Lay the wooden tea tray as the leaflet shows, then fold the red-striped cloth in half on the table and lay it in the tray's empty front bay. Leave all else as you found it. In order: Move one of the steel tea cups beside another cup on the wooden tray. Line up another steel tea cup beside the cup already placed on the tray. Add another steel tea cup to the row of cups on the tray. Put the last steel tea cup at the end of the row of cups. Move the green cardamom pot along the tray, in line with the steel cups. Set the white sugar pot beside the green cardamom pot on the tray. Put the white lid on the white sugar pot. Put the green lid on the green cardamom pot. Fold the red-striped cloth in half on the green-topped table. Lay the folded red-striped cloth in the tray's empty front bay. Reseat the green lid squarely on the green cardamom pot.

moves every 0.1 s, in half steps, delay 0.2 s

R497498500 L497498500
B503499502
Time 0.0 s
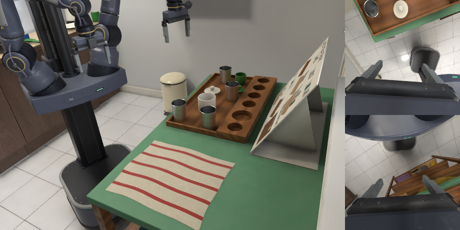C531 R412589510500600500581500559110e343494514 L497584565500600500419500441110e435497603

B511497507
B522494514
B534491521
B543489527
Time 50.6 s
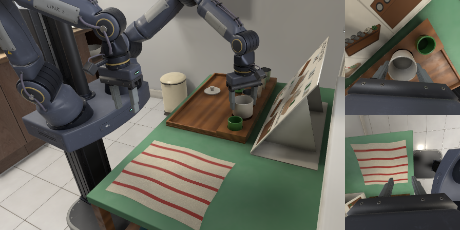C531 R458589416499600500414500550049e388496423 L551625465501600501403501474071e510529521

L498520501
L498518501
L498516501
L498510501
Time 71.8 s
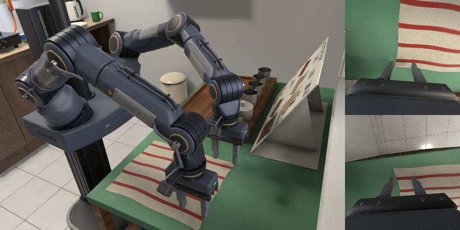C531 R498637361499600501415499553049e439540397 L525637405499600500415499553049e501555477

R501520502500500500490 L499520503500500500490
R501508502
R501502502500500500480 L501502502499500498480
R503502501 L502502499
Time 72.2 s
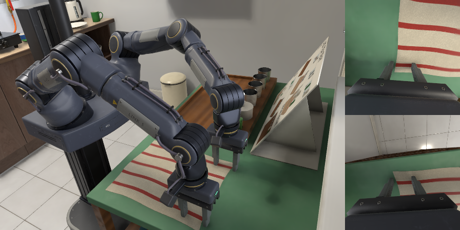C531 R498641361499600501415498553050e440543396 L525641405499600501415499553049e501558476

R504502499499500498477 L502500499500500500473
L504502500
R504502499497500499490 L504502500500500500490
R504502499
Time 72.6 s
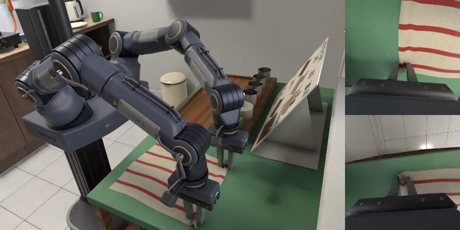C531 R498641361499600501415498553020e440544396 L525641405499600501415498553020e501559476

R504502499500500500494 L503502501499500498494
R504502499500500500489 L504502500499500498494
hold
R502502499 L503502503
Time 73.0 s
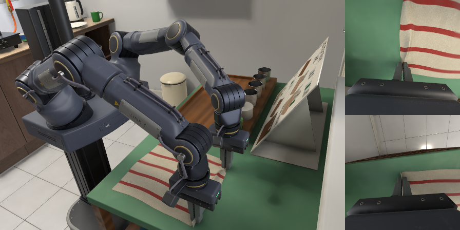C531 R499641360498600501415498553003e441545396 L526640404499600500415499553004e501559475

R504502499 L505502502
R502500499
R502498499 L503498503
R500494500 L503494503
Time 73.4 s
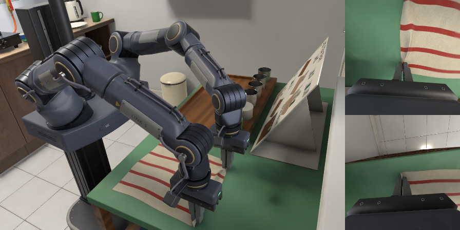C531 R499641360498600501415498553003e441545396 L526640404499600500415499553004e501560475

R498488501 L501490504
R498482501 L500484504
R498480501 L500482504
L500486504
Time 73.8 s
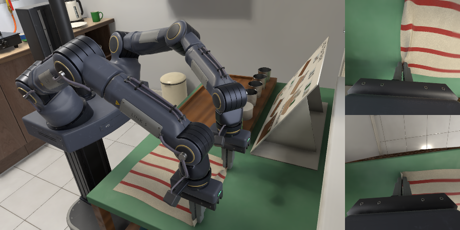C531 R500639360499600501415498553003e441544396 L526639404499600500415499553004e501558475

L499494503
R498498501
hold
hold
R488476509 L489476510
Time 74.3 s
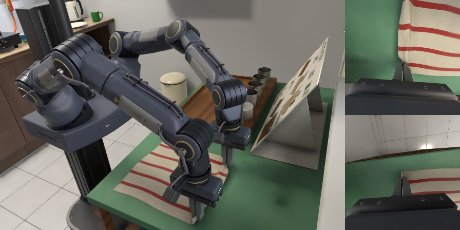C531 R500637360499600501415498553003e441543397 L526637404499600500415499553004e501557475

R476454517 L479454518
R462438525 L467438525
R453438530 L458438530500502500500e504442535
R447440536 L449442536e502440540
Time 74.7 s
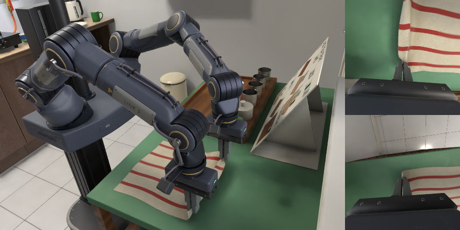C531 R495630363499600501415499553003e436534398 L522629407499600500415499553004e501548480

R442450540500502500500 L443452542e497442539
R435462543 L437462544e493444539
R429474545500500500500 L434472546e492450535
R428488548 L430488547e491456533
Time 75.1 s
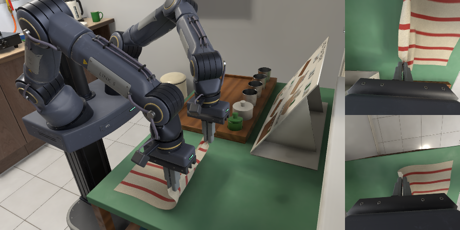C531 R481618372500600501416499554003e424519403 L509618416500600500416500554004e501535489

R426502548 L429502550e491462527
R428516548 L431516549502502499500e491472521
R431528545 L434528546
R437540542500502500500 L439542544
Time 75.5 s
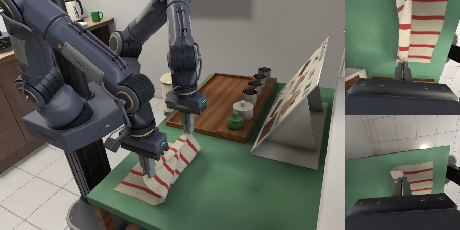C531 R468619381500600501416500553003e414510407 L496619425500600500416500554004e498526496

R444550538 L446550539
R449558534 L451560535
R453562530498500501500 L458564530
R465554521 L468556523500502500500
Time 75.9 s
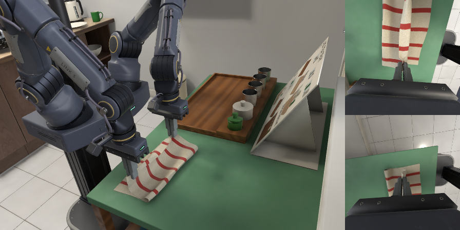C531 R456630390500600501416500554003e412509407 L484630433500600500416500554004e497524495

R478542516500500500539 L478542516500502500537
R488520509 L488520509
hold
R493496505 L494498507
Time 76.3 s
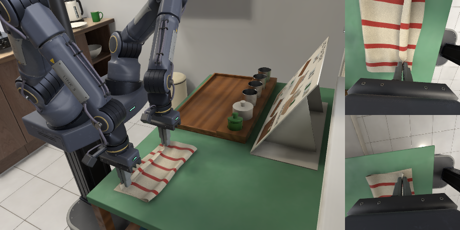C531 R450639393500600501416500554003e415511406 L479639437500600500416500555004e496527491

R486496509 L487496511
R475496518 L475496518
R463498526 L460498525
R450498533e491482521 L450498531
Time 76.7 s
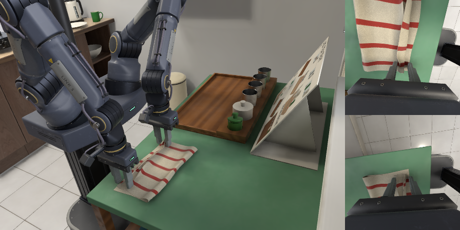C531 R447639395500600500416500554042e414510407 L476638439500600500416500555041e495525492

R445496537e487480522 L447496535
R456482531 L456484531
R471468519 L472466521
R497452503 L497450503
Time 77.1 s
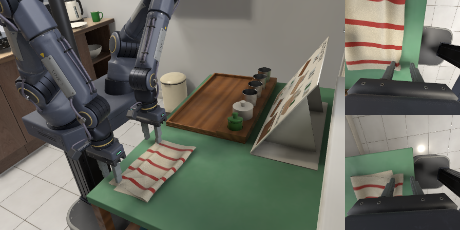C531 R437637401500600500416500554042e410506411 L466637445500600500416500555041e490520492

R523448487 L522448485
R550468469 L548470469
R567494456 L566496459501500502500
R581506449501500502500 L580508451e539542490
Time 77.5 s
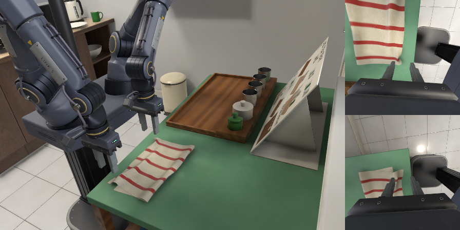C531 R441628399500600500416500554042e403503413 L470628443500600500416500555041e491517497

R583508448501500502500 L582508451501500502500
R583506448 L580506451501500502500
R576506451500500500500 L574506453
R560504461500500500500 L561506463
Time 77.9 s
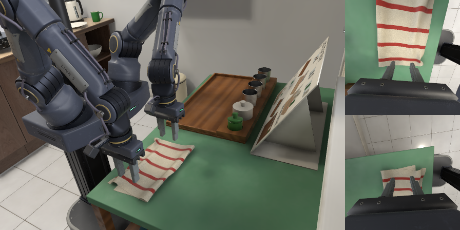C531 R459630387498600501416498554042e415510407 L487630432498600501417498555041e498526495

R542502474 L540504475500500500500
R522500485500500500500 L521500488
hold
hold
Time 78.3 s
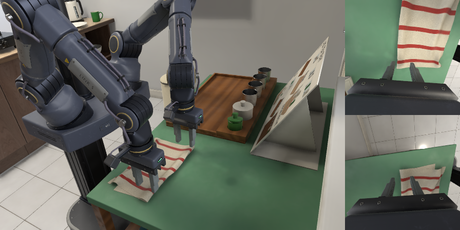C531 R469631380498600502416497554042e421516404 L497631425497600502417497555041e501532492

L498498501
hold
hold
hold
R478498516497500497504 L478500515499500498495
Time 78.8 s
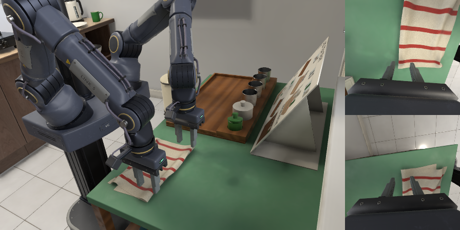C531 R469631380498600502416497554042e421516404 L497631425498600502416497555041e501532492

R457500533496500495500 L453500528498500494500
R439500544495500493500 L435500537495500493500
R431500549495502493500 L429500539495498493500
R429500552495502493500 L426502542495498491500
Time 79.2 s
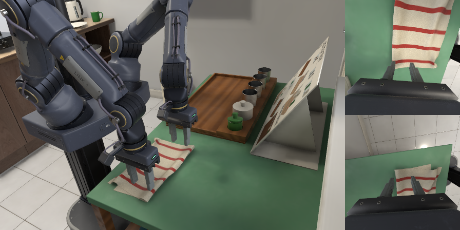C531 R461631386501600499416501554046e416511407 L489631430501600500416501555036e498527493

R431502551495500493500 L426502542495500491500e465466502
R436504547495500493500 L434504539495500493500
R448508538496500495500 L448508532496500495500
R465522526499500496500 L465524521
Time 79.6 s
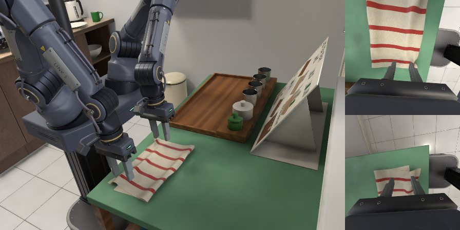C531 R447632396507600495417508555046e408505412 L473632438507600496416508554036e490519494

R481536513 L483538511
R493536505 L493536505
R497526503500500500491 L497526503500500500493
R497512503 L497512503
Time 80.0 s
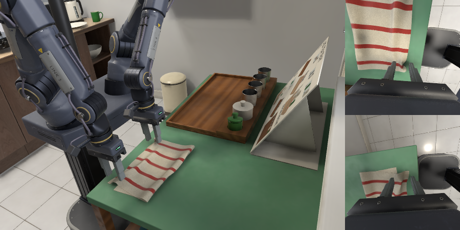C531 R442638400508600495417510555046e412506412 L469639441508600495416509554036e487520489

R497504503500500500482 L497502503500500500486
L497500503
R499500503498500501490 L499500503500500500493
R497500503 L497500503
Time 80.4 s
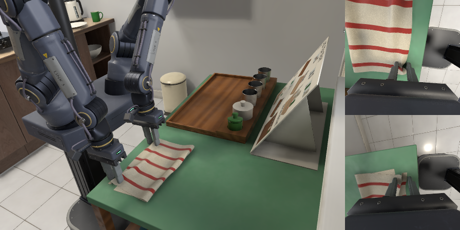C531 R441640400508600495417510555021e414507411 L468640441508600495416509554015e486521488

R497500503500500500491 L497500503500500500494
R497500503 L497500503
R497500503500500500494 L497500503500500500495
R497500503500500500494 L497500503
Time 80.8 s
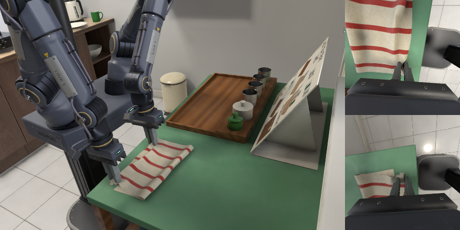C531 R441640400508600495417510555012e414507412 L468640441508600495416509554007e486521487

R496504501500500500495 L495502504
R494506502500500500495
R494506502500500500495 L496502506
R494504502501500502500 L495500504
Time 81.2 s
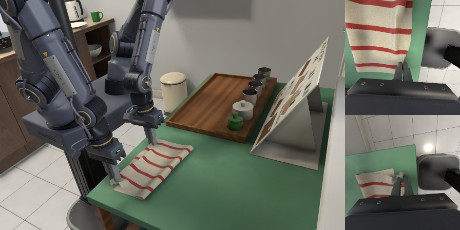C531 R441640401509599494417511554009e414507412 L467640442508600495416510554003e486520487

R494502502 L497498503
R494498502 L499494503
R494494502 L499488503
R495488504 L498482501
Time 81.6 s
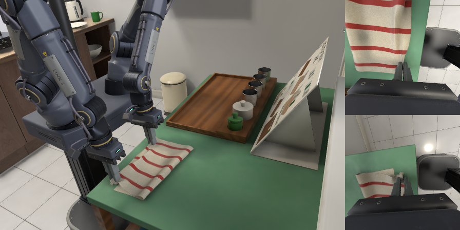C531 R441639401509599495417510554007e413507412 L467640442508600495416509554003e486520488

R495486504 L500482500
R499488503 L500488500
hold
R500498500500500500490
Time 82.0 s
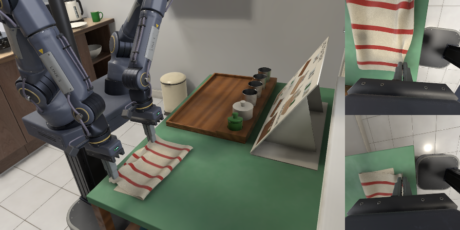C531 R440637401508600495417510554003e410505413 L467637442508600495416509554003e486519490

hold
hold
hold
hold
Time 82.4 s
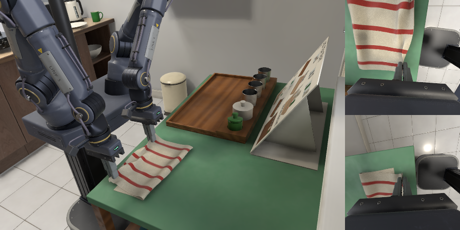C531 R440637401508600495417510554003e410505413 L467637442508600495416509554003e486519490

hold
hold
R506476498501500502500e486490509 L506474500501500502500
R512452493501500504500 L513448495501500504500
R521434488502500506500 L522430490504500505500
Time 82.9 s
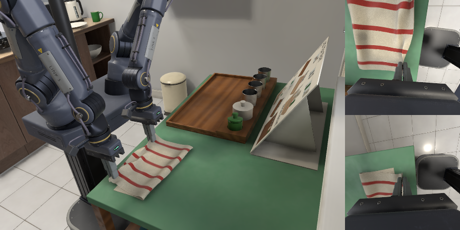C531 R441635400508600495417509554003e409504414 L468635442507600495416509554003e486518491

R529426481504500505500 L531422484504500505500
R538426475504500505500 L543420478504500505500
R543434473505500507500 L550428473504500505500
R554440467503500508500 L558436468504500505500
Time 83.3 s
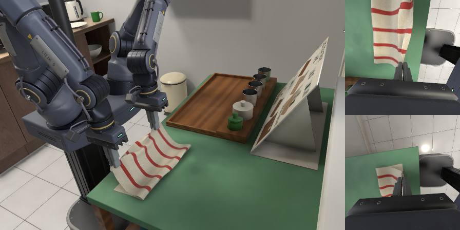C531 R448618395503600498416504555003e399500416 L476617437503600498416504554003e490515501

R559448463502500506500 L564446466502500506500
R565460461 L569460462501500504500
R568474458 L573472460
R573496454 L575490460e523536475
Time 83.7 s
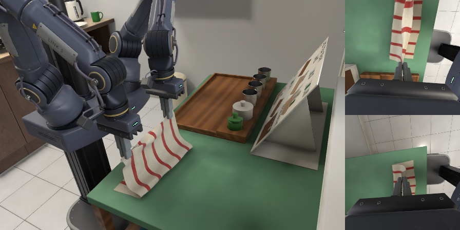C531 R460609388500600500416500555003e404502415 L488607430500600500416500554002e493517502

R574516452 L577508459e524546468
R567538456 L570528464e523548464
R555550465 L555542471
R527546481 L527542488
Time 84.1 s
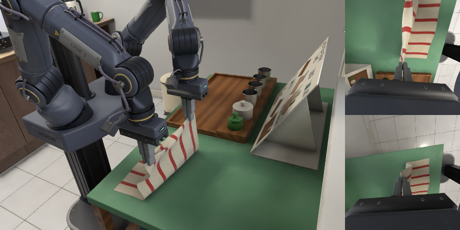C531 R476612378500600500416499555003e418511409 L504608420499600500416499554002e498526495

R497534499 L498534505
R466520517 L463524526
R441514530 L438518540
R429512539 L423518545
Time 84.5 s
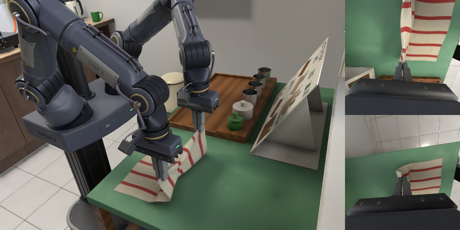C531 R478620377500600500416500555003e422514407 L505616420500600500416500554003e499529494

R429518539 L423524545
R436532534 L430540543
R440548533e498496505 L436556541
R448558528 L445568535
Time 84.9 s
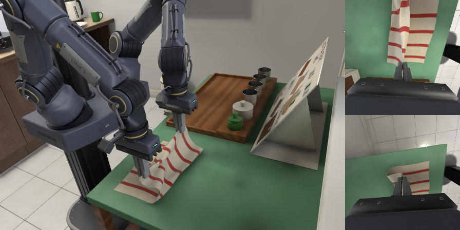C531 R462626386500600500416500555003e415509409 L488624430500600500416500554003e496523496

R460558523 L453570530
R470548517 L466558523e501520478
R481532511 L476540517
R489516506 L487520511
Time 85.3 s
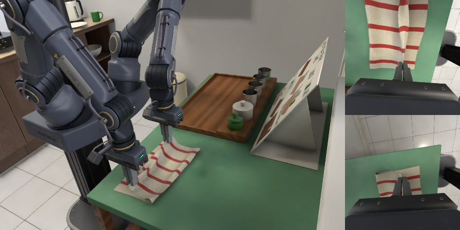C531 R455636390500600500416500555003e418511408 L480636434500600500416500554003e495526492

R494504502 L494506507
hold
hold
R488502507 L493502509
R477504513500500500538 L486504514500500500538
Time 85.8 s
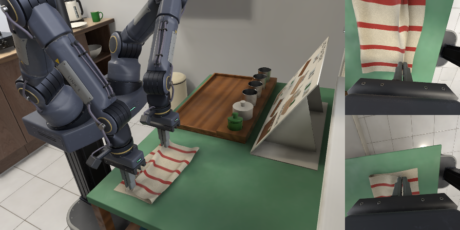C531 R454638390500600500416500554003e418512408 L479638435500600500416500554003e495527491

R480502509 L487502511
R487502505 L492498507
R491500503 L493496505
R493496505 L491494505
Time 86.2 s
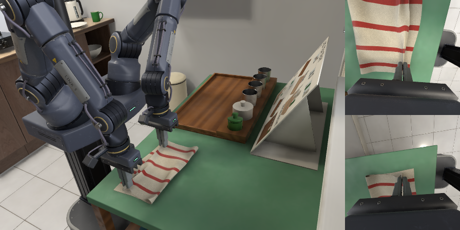C531 R451639392501600500416501554007e417511408 L477639437500600500416500554013e495526491

R492488507 L489488506
R490478508 L488480509
R494462507 L492464507
R503452501 L503452501
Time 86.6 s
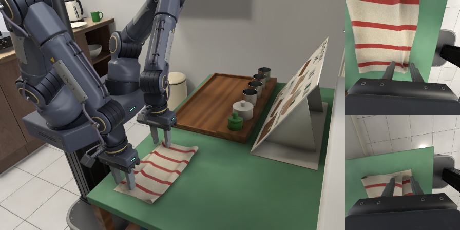C531 R450638393500600500416500555041e415509409 L475637437500600500416500554041e494524492

R521458492501498502500 L524458489500498500500
R536472482 L543474478
R550488473501496502500 L561488469503496501500
R558498468501494502500 L570498466503494501500
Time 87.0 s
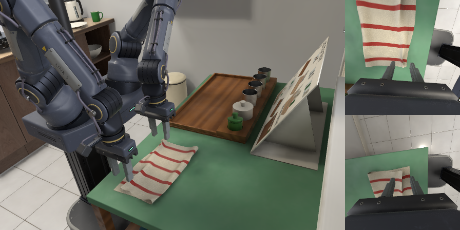C531 R452629392500600500416500554041e411507411 L478629436500600500416500554041e494522496

R560506467501496502500 L573506462501496502500
R557512470501496502500 L570512466501496502500
R545512477501496502500 L554512474
R532508484 L538508482500496500500
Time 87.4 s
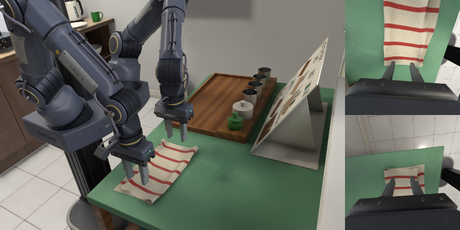C531 R465629385498600501414498551041e419513407 L493629428498600501414498551041e499530493

R514504493 L518504491
R504500499
Re506500504
hold
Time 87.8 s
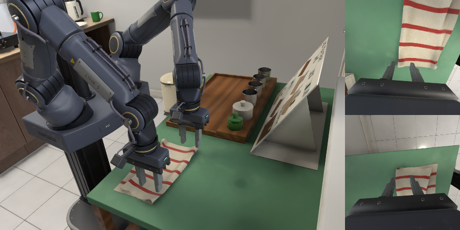C531 R470631381497600501413497550041e423516405 L500631424498600502413497549041e501533491

hold
hold
hold
hold
R504514499 L498512501500502500500
